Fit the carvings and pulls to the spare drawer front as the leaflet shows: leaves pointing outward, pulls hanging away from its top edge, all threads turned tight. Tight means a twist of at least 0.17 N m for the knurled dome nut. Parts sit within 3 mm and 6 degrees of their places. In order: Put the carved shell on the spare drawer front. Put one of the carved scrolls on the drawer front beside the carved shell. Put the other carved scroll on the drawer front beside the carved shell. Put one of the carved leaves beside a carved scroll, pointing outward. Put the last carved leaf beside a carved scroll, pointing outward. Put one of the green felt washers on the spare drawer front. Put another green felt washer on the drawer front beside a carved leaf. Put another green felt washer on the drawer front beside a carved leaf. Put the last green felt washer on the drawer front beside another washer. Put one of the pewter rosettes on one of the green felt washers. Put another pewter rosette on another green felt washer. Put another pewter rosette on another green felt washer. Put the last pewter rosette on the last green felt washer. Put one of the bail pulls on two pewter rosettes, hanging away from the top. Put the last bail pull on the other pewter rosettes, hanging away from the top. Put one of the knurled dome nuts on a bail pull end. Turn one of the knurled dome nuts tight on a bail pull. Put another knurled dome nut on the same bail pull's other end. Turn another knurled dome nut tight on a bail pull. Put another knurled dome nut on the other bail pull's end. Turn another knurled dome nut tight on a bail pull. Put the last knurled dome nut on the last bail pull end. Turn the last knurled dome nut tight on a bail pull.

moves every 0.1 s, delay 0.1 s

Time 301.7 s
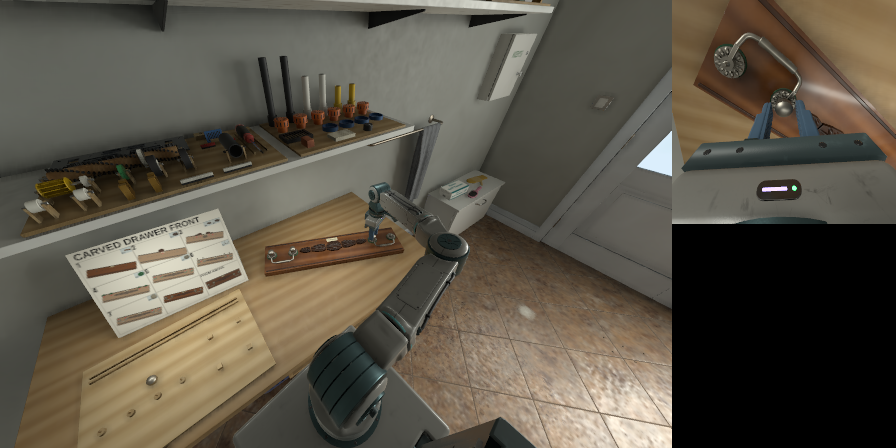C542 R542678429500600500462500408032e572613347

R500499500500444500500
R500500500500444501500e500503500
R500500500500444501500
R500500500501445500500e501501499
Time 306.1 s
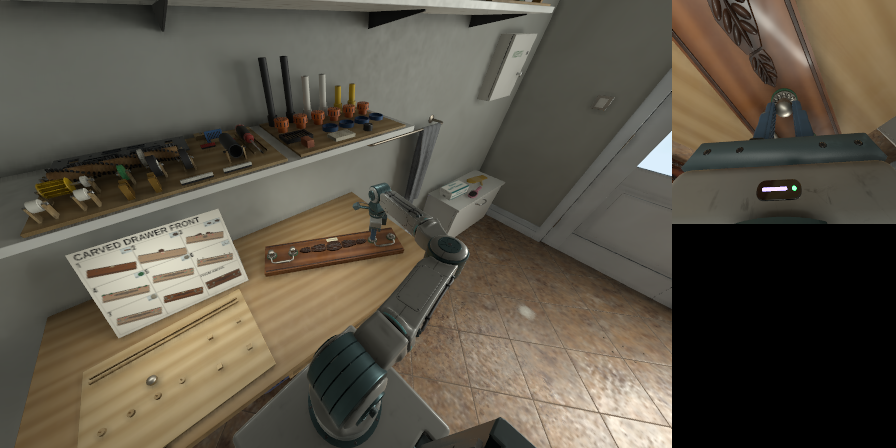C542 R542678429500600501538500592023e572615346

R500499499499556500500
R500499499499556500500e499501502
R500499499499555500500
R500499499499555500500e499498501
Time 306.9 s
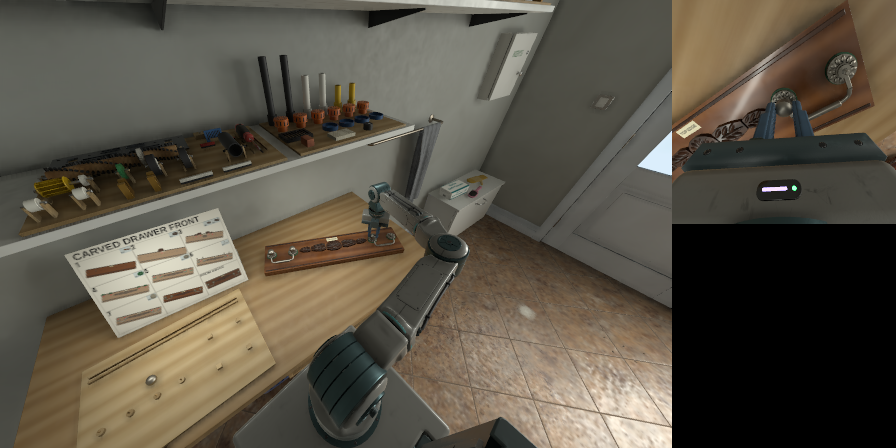C542 R543678429500600500589500455023e572615347

R500499499500555500500e500499501
R500499499500556500500
R500499499499556500500e500498499
R500499499499556500500
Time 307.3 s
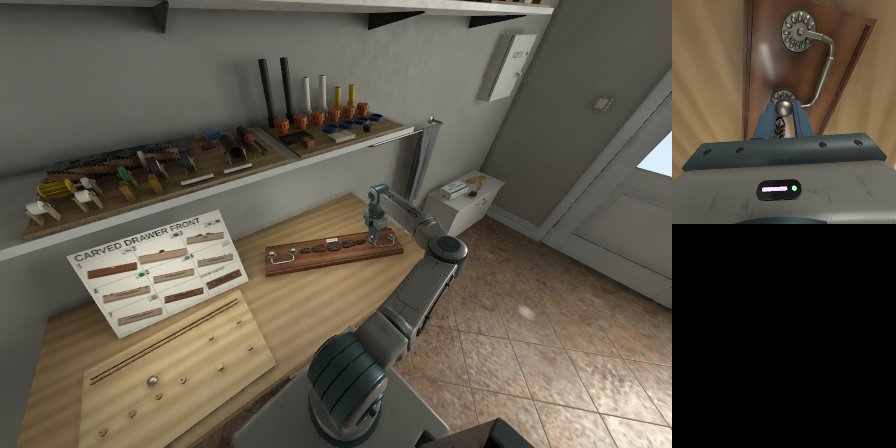C542 R543679429500600500528500404023e572614347

R500499499499556500500e500501500
R500499499499555500500
R500499499499555500500e499497501
R500499499499554500500e499498501
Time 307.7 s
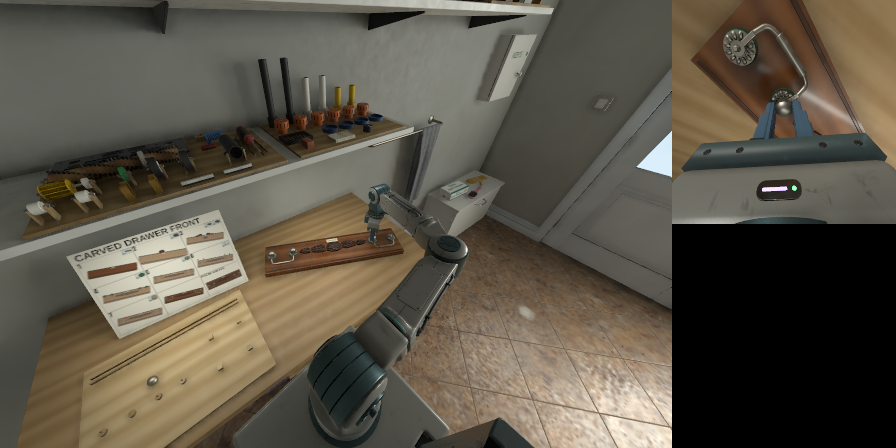C542 R543679429500600500449500414023e572613347

R500499500499538500500
R500499500500516500500
hold
hold
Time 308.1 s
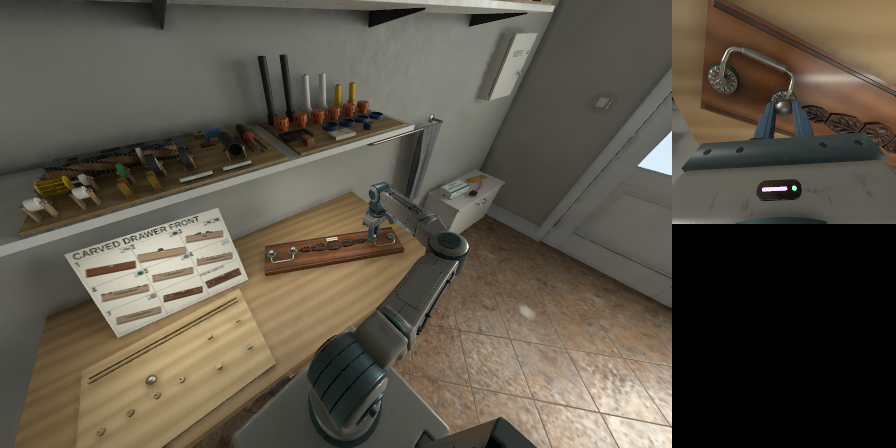C542 R543678429500600500423500436023e572612347

hold
hold
hold
R500499500500500500510
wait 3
R499500499500491500500
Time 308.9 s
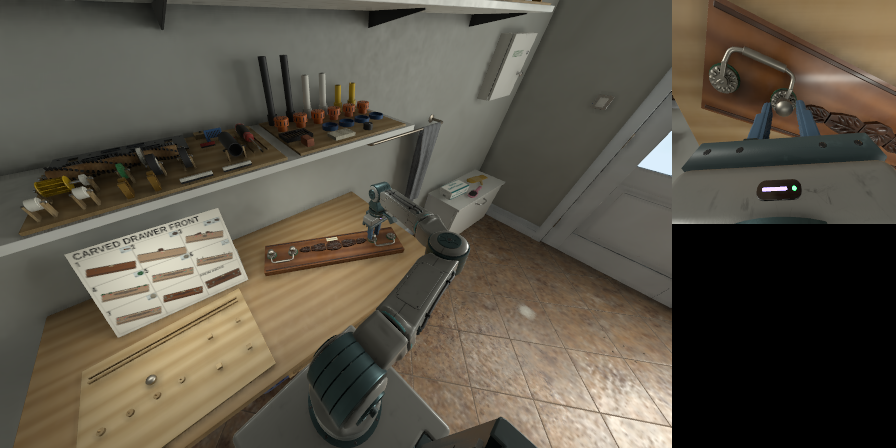C542 R543677429500600500423500436033e572612347

R499500499500471500500e500504501
R500500500500453500500
R500501500500446500500e500504500
R500500500501445500500
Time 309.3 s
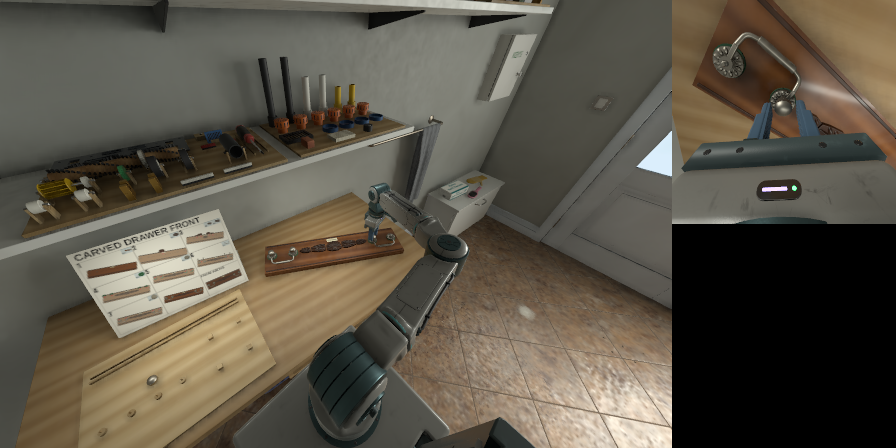C542 R542679429500600500462500408033e572614347

R500499500501445500500e500502501
R501499500500445500500
R500500500500445500500e500503500
R500499500500445500500
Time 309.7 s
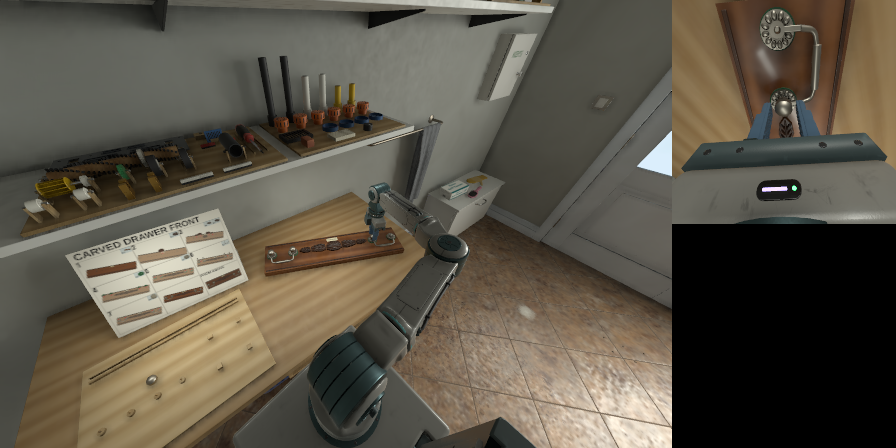C542 R543678429500600500541500409033e572614347

R500500499500445500500e500501500
R500500500500445500500
R500500500500445500500e500502500
R500499500500445500500
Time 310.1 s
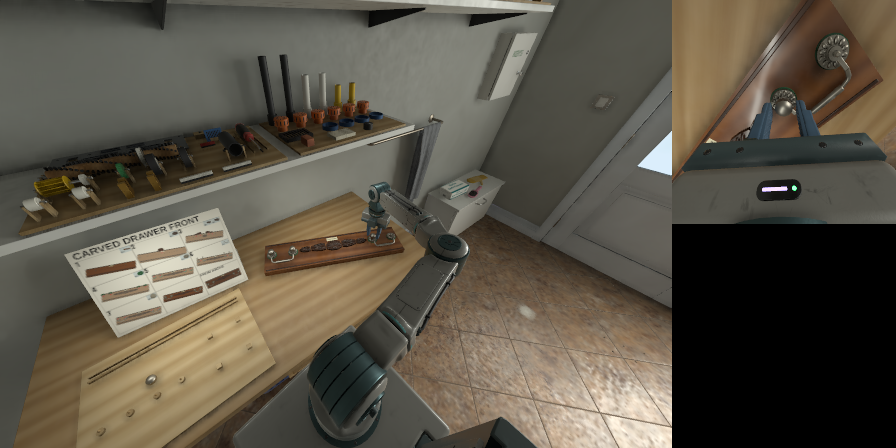C542 R543677429500600500591500458033e572613347

R500501500500445501500e500502500
R500500500500445500500e500504500
R500500500501445500500
R499500500501445500500e500502501
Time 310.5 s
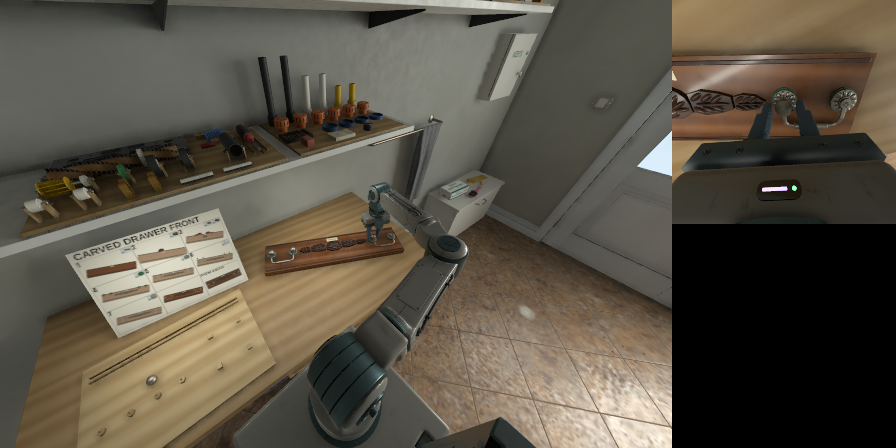C542 R543678429500600500589500546033e572615347

R500500500500445500500
R499500500500453500500e500502500
R500499500500474500500
R500500499
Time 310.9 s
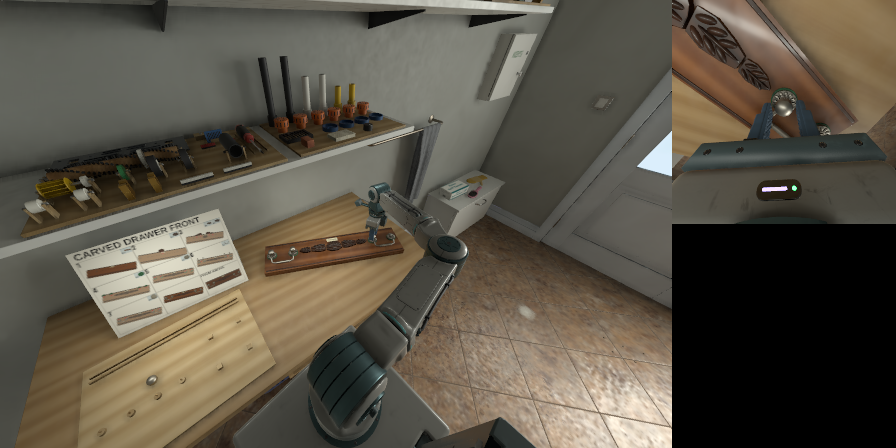C542 R542679429500600500536500593033e572616347

hold
hold
R500500500500500500478
hold
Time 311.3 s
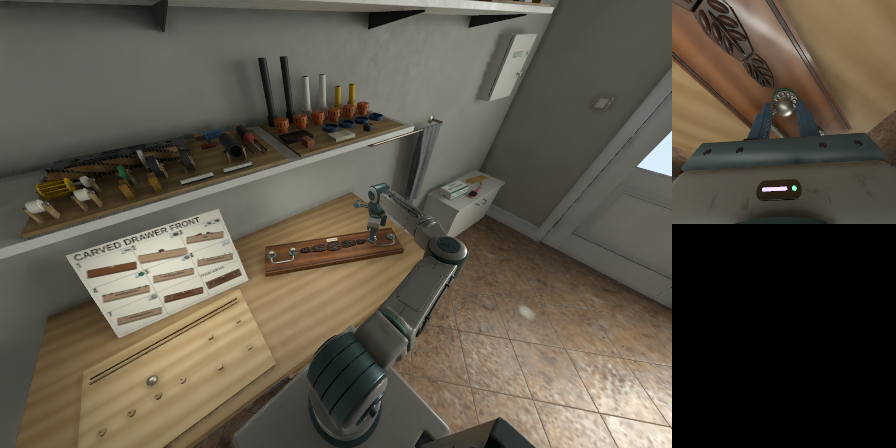C542 R542679429500600500534500594033e572616347

hold
hold
R500500500500502500500
R500500500500519500500
R500500500500540500500e500500501
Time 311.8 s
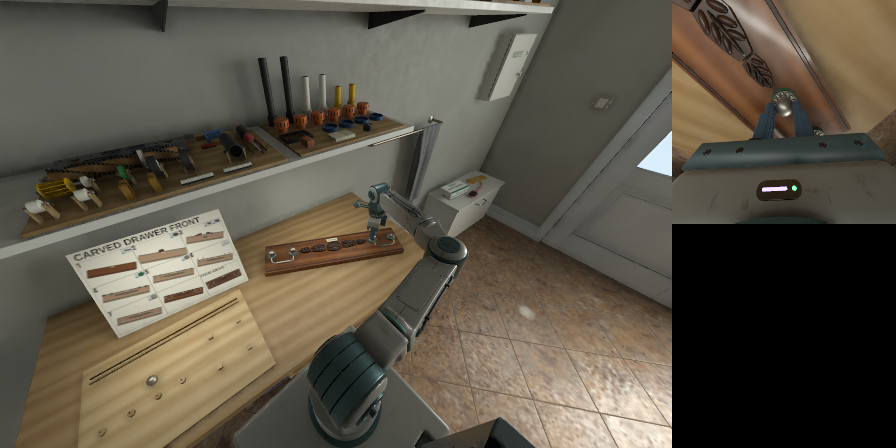C542 R543679429500600500538500593024e572615347

R500500500500552500500
R500500500500555500500e500501501
R500500500500556500500
R500500500499556500500e500498499
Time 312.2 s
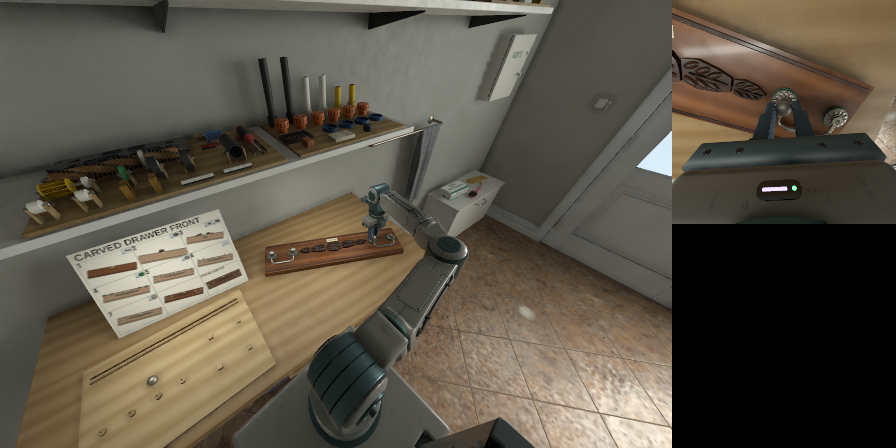C542 R543679429500600500591500541024e572615347

R500500500499556500500e499499501
R500500500500556500500e500502501
R500500500500556500500
R500499500500556500500e500499501
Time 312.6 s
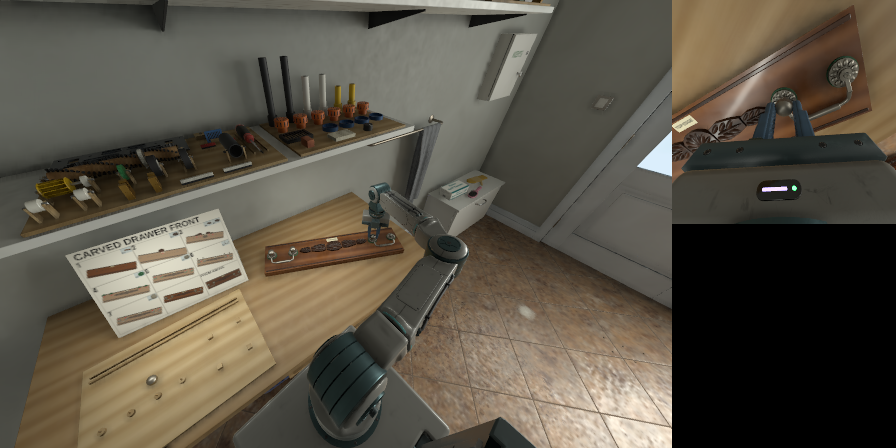C542 R542679429500600500592500461024e572615347

R500499500499556500500
R500499500499556500500e499498501
R500499500499556499500e499498500
R500499500499556499500e499500501
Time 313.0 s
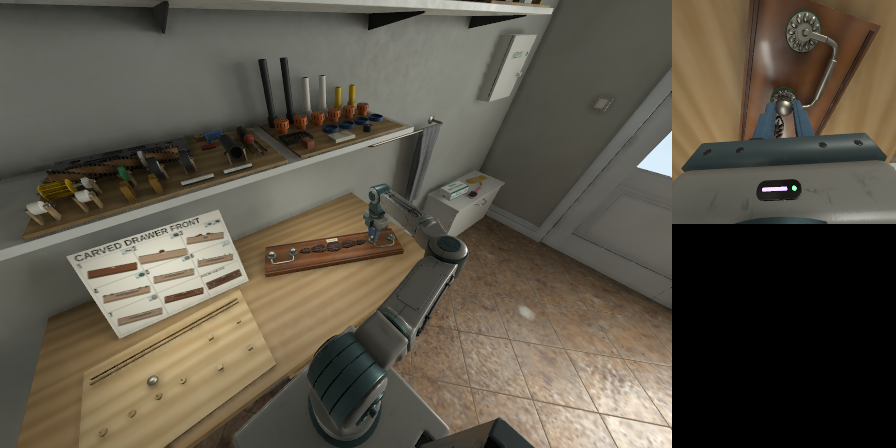C542 R542678429499600500534500406024e572614347

R500499500499556499500
R500499500500555500500e500497500
R500499500500538500500
R500500500500516500500
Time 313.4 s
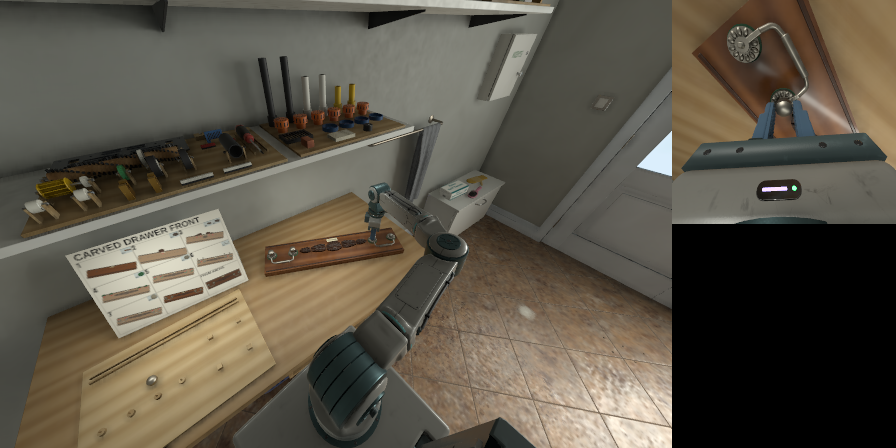C542 R543678429500600500458500409024e572613347

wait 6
R500501499
hold
hold
R500501500500500500510
R500501500500500500509
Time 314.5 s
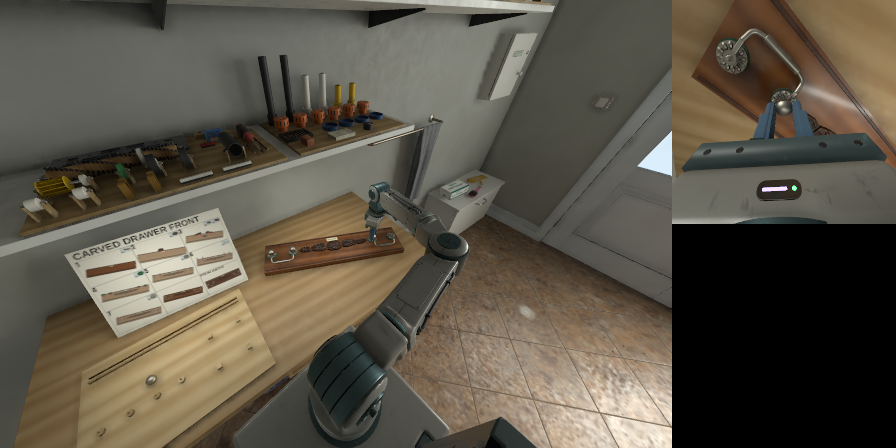C542 R543678429500600500452500412023e572612347

hold
hold
R500496499
R499488499
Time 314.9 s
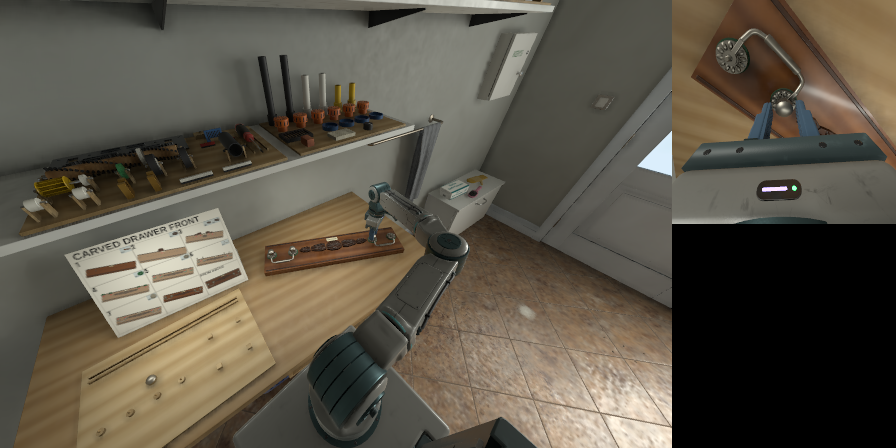C542 R543678429500600500452500412032e572612347

R495480496500499500505e502491497
R485477489500497500500e504491495
R474481480500492500500e505489494
R463490471500481500500e506492493
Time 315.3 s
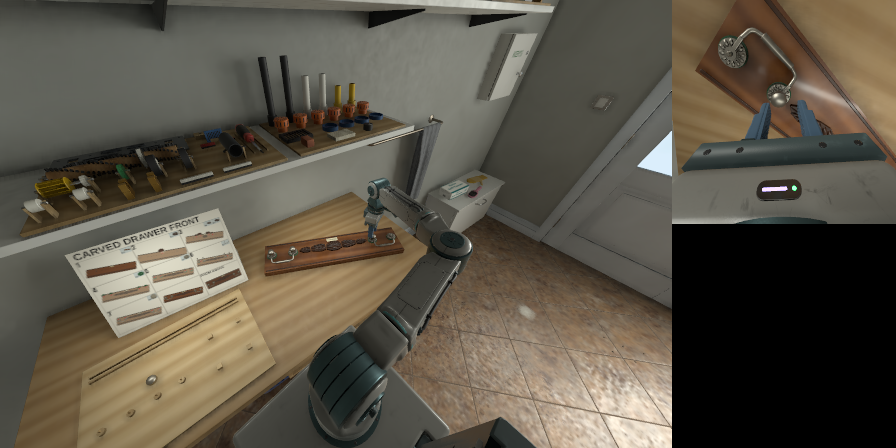C542 R538671426500600500455500411037e573608345

R455496465500472500500e506497493
R452499462500467500500e502499498
R451500461499466500500e499499501
R450500460499465500500e495499505
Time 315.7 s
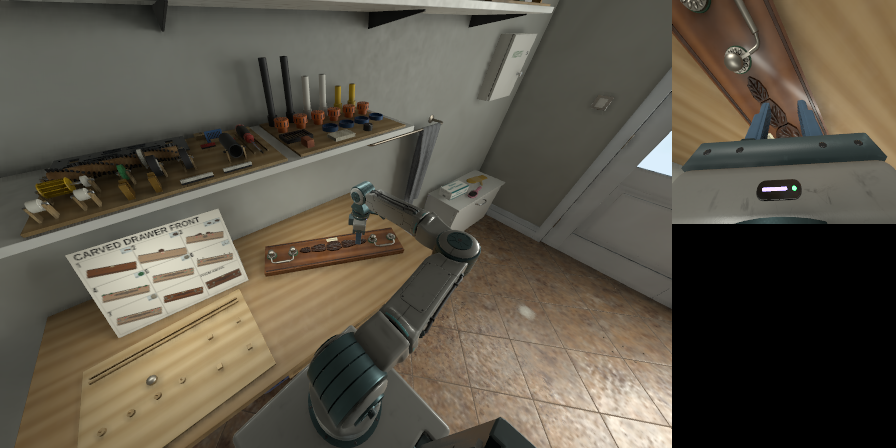C542 R522669413500600501488501401037e575608343

R449500461499465500500e494500507
R450500461499465501500e488501512
R450500461499465501500e486502514
R450500461500465500500e482501517
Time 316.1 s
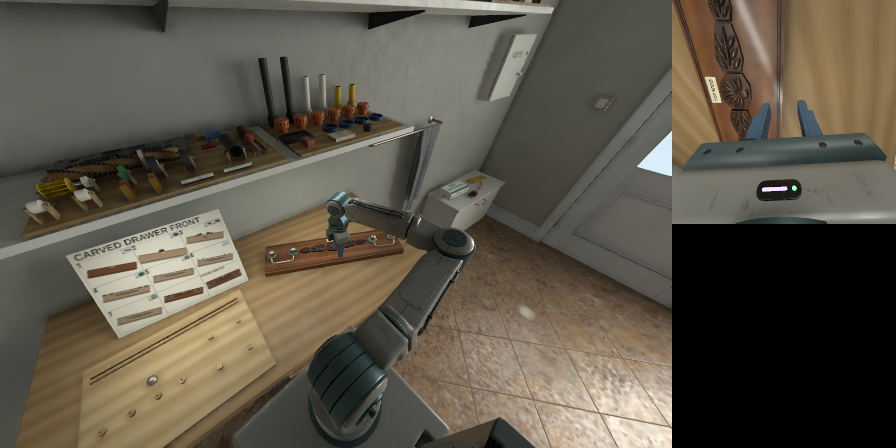C542 R498669394500600500544500410037e570607348

R449500461500465500500e478500520
R449500461499466500500e472501523
R450500461499466500500e469502524
R451500461499466501500e464501524
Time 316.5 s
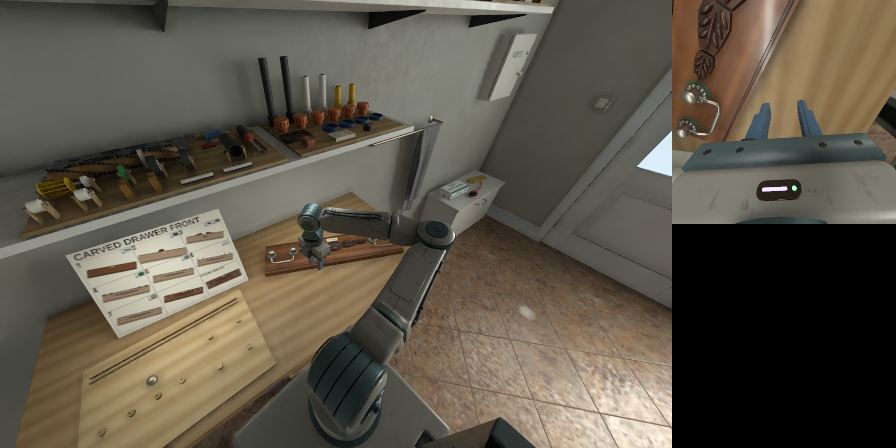C542 R476669378501600500583500444037e559607358

R450500461499466501500e458502525
R450500461500465500500e453501525
R450500461500465500500e448500523
R451500461500466501500e446502520
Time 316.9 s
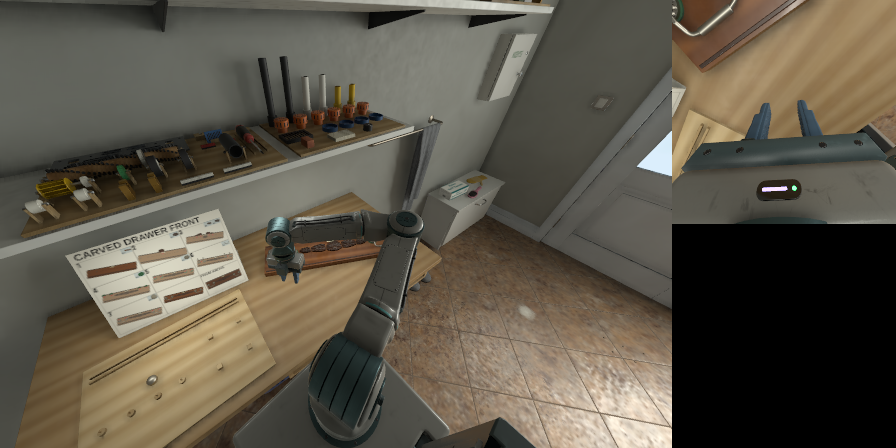C542 R455669361500600500600500492037e539607368

R451500461499466501500e441502517
R450500461499466500500e437500514
R450500461500466500500e433502509
R450499461500466501500e434503504
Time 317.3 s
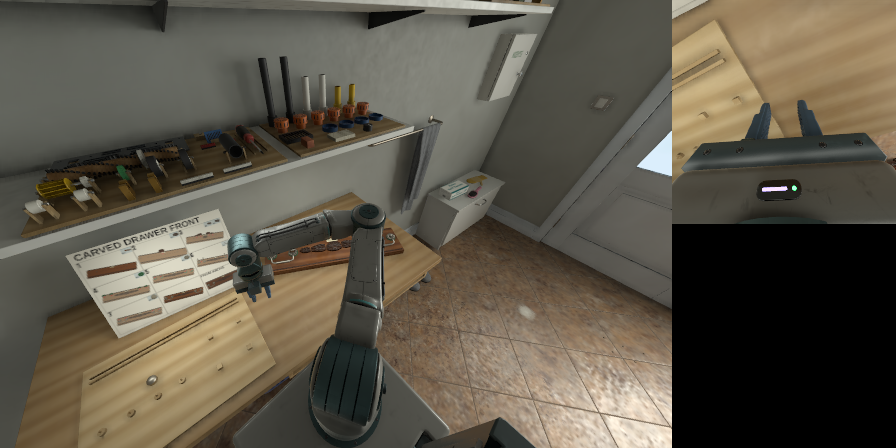C542 R433669345500600500591500542037e512608374

R451500461500466501500e434503499
R450500461500466500500e434504495
R450500461499465500500e436502490
R450500461499465501500e438501485
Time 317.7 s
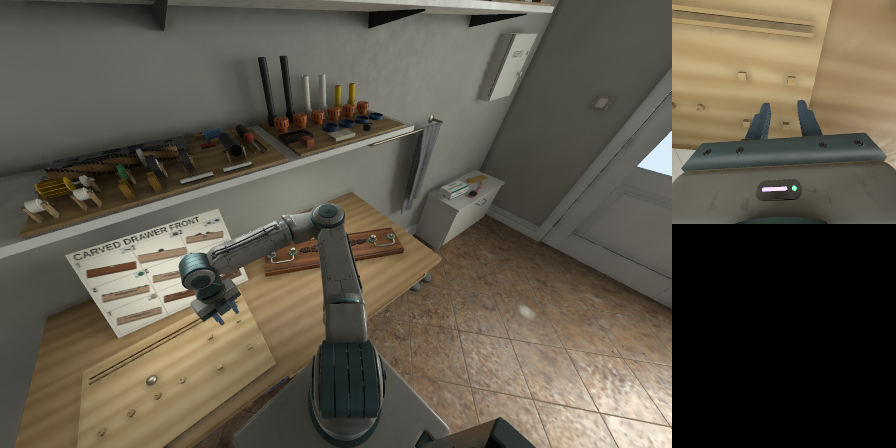C542 R412669328500600500558500581037e483609372

R451500462500466501500e439501480
R451499461500466501500e442503477
R452500462500467501500e443504472
R454500464500468501500e451503472
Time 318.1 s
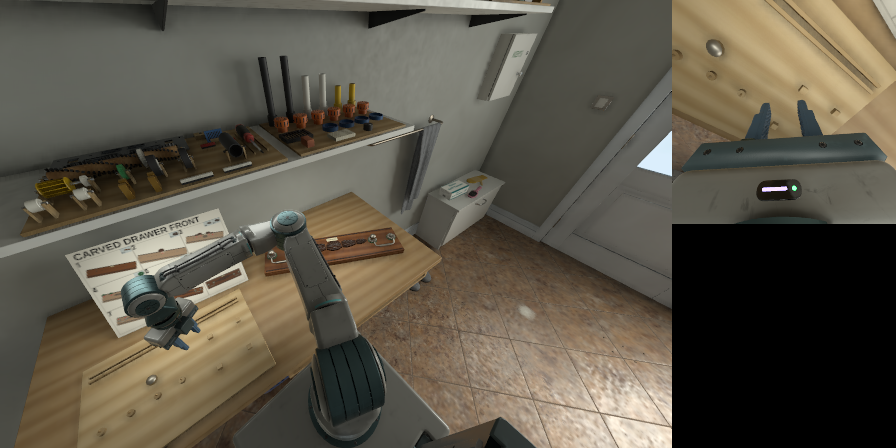C542 R391669311500600500511500599037e458610362

R458502468500471501500e456505471
R465506473500476500500
R473512479500482500500
R482518486500488501500
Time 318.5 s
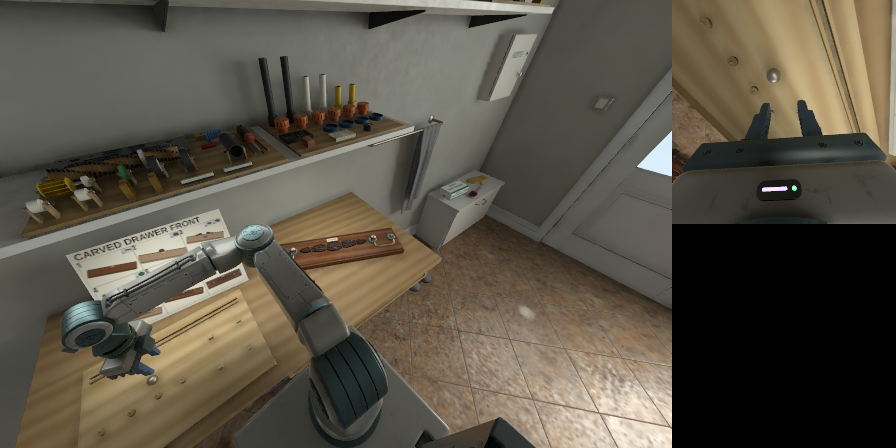C542 R374671299501600500471500596037e442612351

R490518493500494501500e492512493
R496514498
R500510500
hold
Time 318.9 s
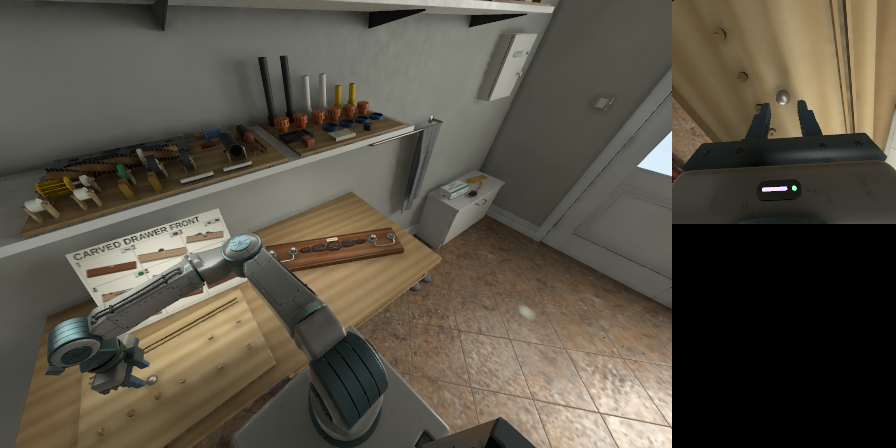C542 R370677296500600500463500593037e439615349

hold
hold
R500509500500498500500
R501518499500496500500
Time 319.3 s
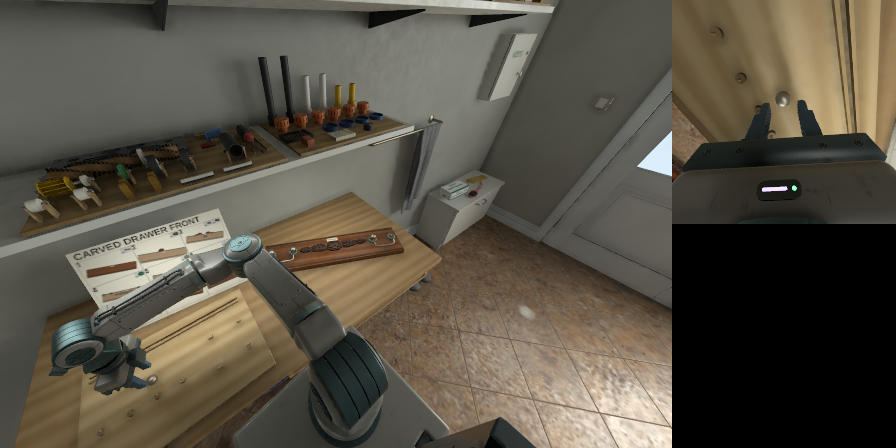C542 R370678296500600500463500593037e439616349

R501520499e502513501
R500514500
R500510501
R500507500
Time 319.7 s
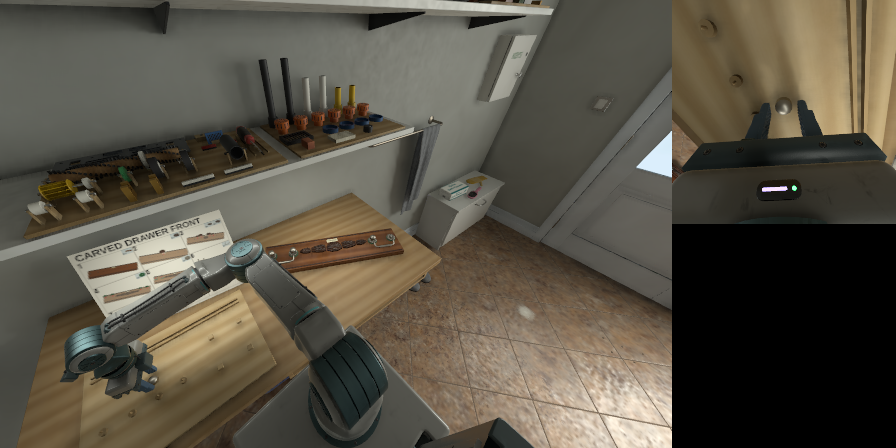C542 R370687296500600500460500592037e439621348

hold
R500500500500500501473
hold
hold
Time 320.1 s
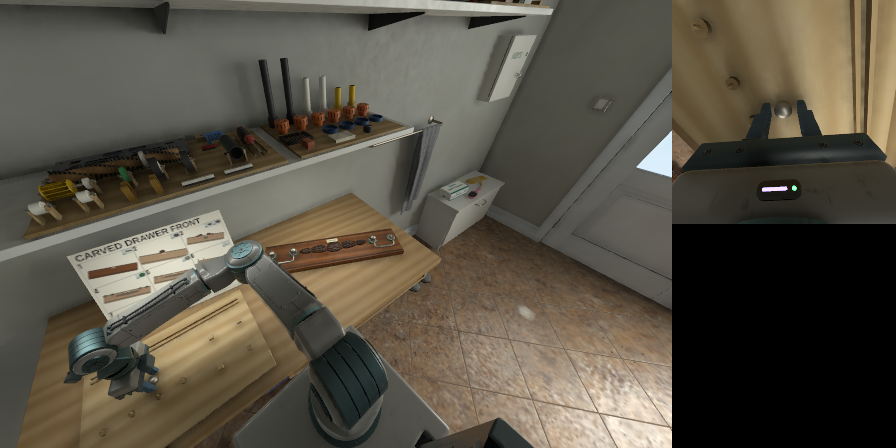C542 R370688296499600500460500592024e439622349

hold
R500498500
R501490500
R501480500
R501469500500499500500e500486502
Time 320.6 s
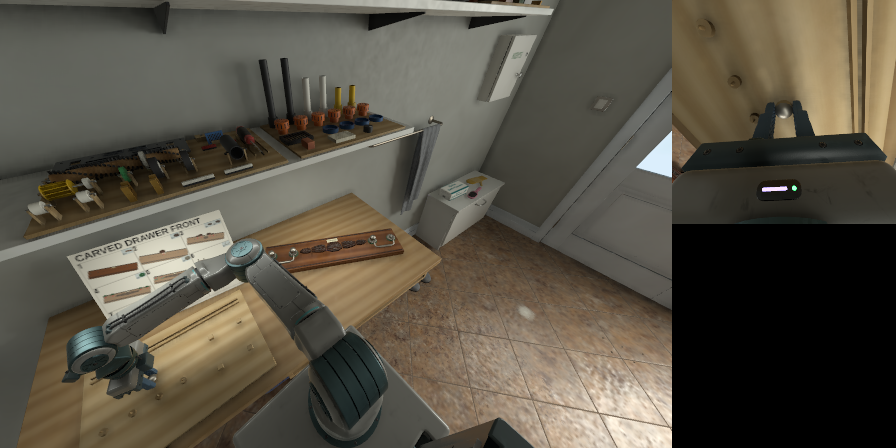C542 R370684295499600500460500592024e440619349

R505463503500498499500
R520468514500496499500
R536476527500494500500e535487528
R548488535499493500500e548497535
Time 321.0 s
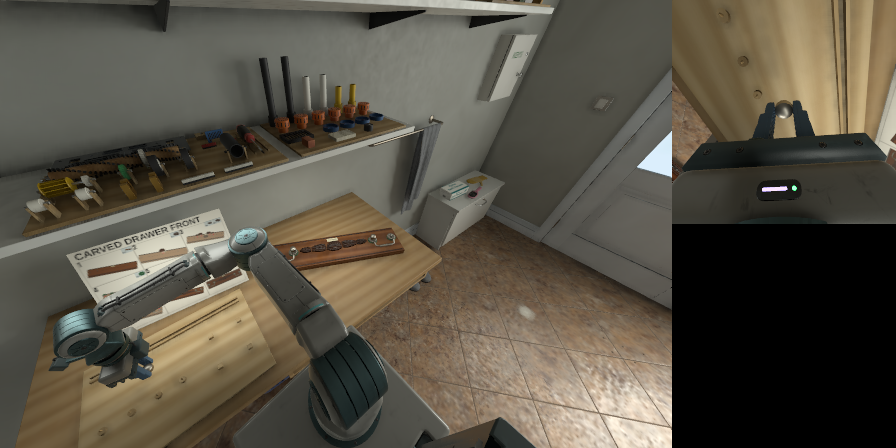C542 R378670301499600500455499589024e447611355

R553497538499493499500e555501535
R554500538500493499500e559501532
R555501538500492499500e561500527
R555501538500492499500e564502523
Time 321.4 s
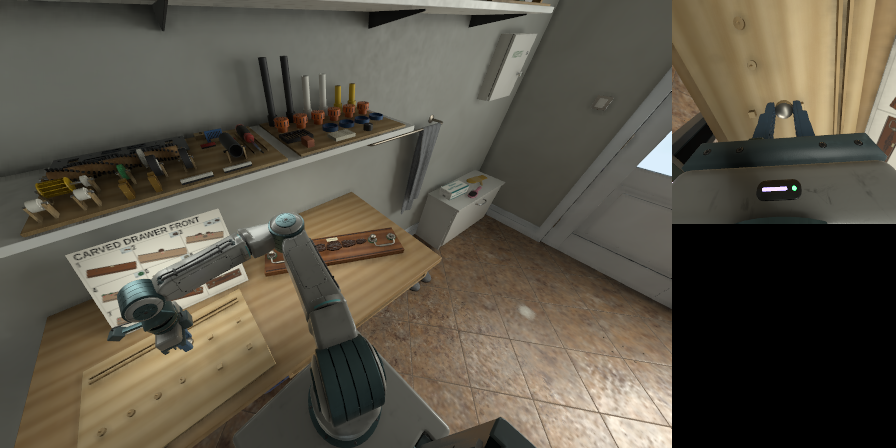C542 R401669317499600500446500584024e472610369

R555501538500492499500e566504518
R555501539500492500500e571501513
R555501539500492500500e572501507
R555500538500492499500e573502502
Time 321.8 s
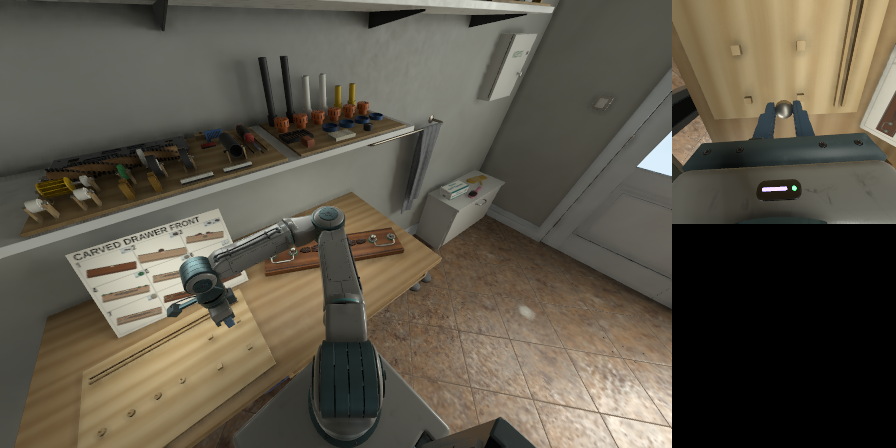C542 R424669333499600500436500577024e502611375

R554500538500492499500e572505496
R554500538500493500500e571503489
R554500538500493500500e571503484
R554500538500492499500e566502479
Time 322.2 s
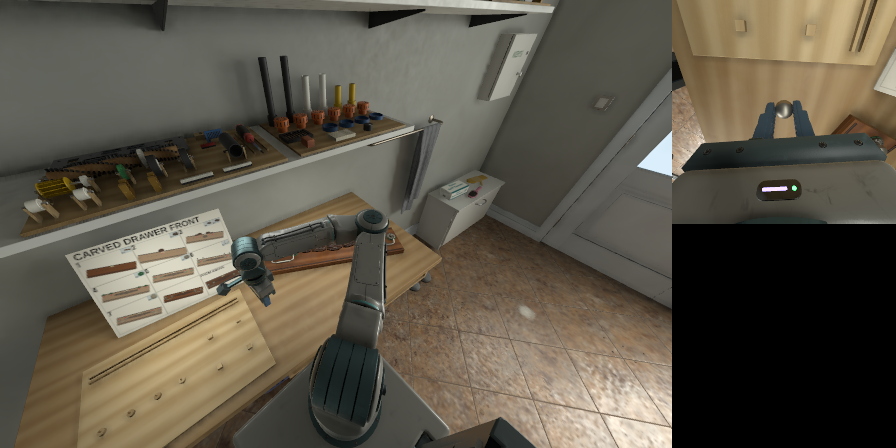C542 R448669349499600500428500569024e533614370

R554501538500492499500e562502475
R554501538500492500500e558505471
R554499538501492500500e553502469
R554501538501492500500e546503469
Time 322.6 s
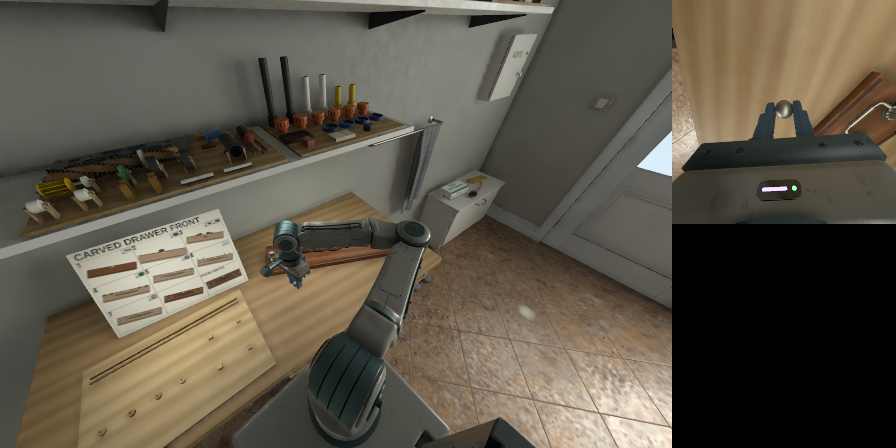C542 R471670366499600499420500560024e558615358

R553500538500493500500e541501470
R553500538500493500500e534502471
R554500538501492500500e528501473
R554499538501492499500e524500475
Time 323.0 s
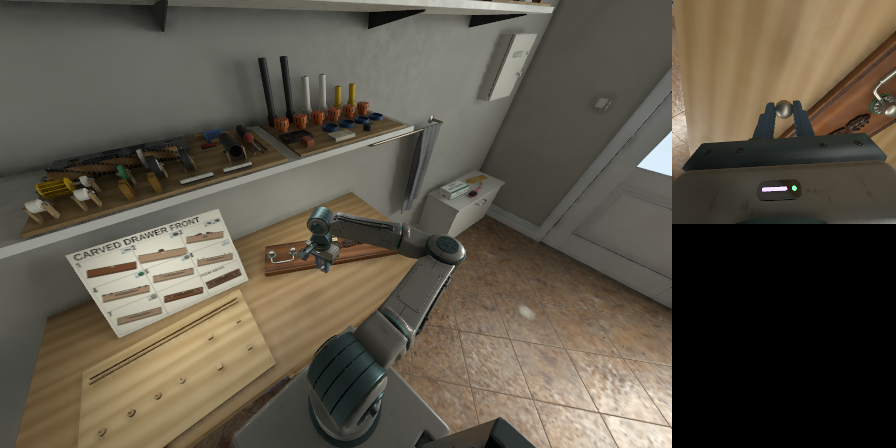C542 R494670382499600499414499551024e574616345

R554499538500492499500e519500479
R553500538500492500500e515500483
R553500538501492500500e512499486
R553500538501492500500e508499490
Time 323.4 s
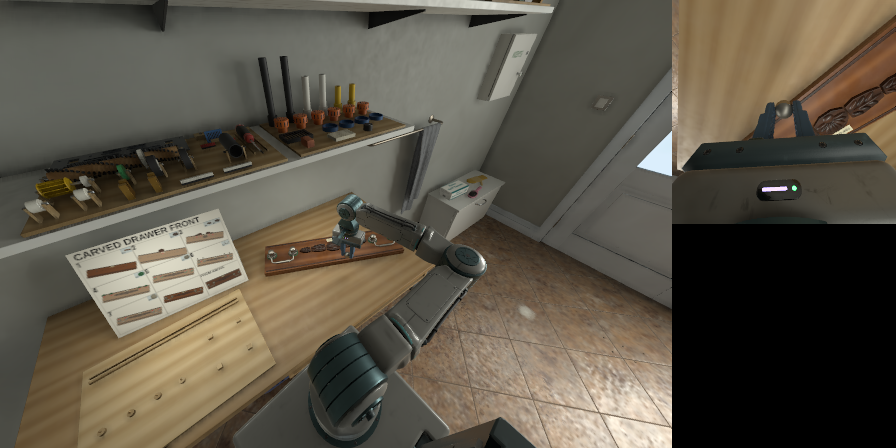C542 R518669398499600499408500540024e580616337

R553500538501492500500e504499495
R553500539501492500500e500500500
R552500538501492499500e497499504
R549500536501493499500e494498508
